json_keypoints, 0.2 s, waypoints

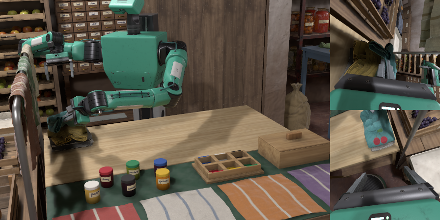R 409 -271 1012, 44 30 -85, 48 -87 -6, 110. L 717 -66 915, -20 -86 -48, -46 -35 82, 3. Base. Camera 2066 816 1462, -90 -29 -32, -30 95 -4
{"right": {"points": [356.5, -307.0, 1114.2, 377.6, -214.6, 1016.0, 440.2, -328.2, 1008.6]}, "left": {"points": [740.9, 37.0, 972.2, 711.2, -69.6, 924.4, 721.9, -61.5, 905.4]}, "base": [0.0, 0.0, 0.000]}

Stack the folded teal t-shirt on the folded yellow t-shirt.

{"right": {"points": [356.5, -306.9, 1114.3, 377.6, -214.5, 1016.1, 440.2, -328.1, 1008.6]}, "left": {"points": [745.5, 40.3, 961.7, 715.8, -66.1, 914.0, 724.7, -59.3, 897.3]}, "base": [-0.3, 0.1, 0.000]}
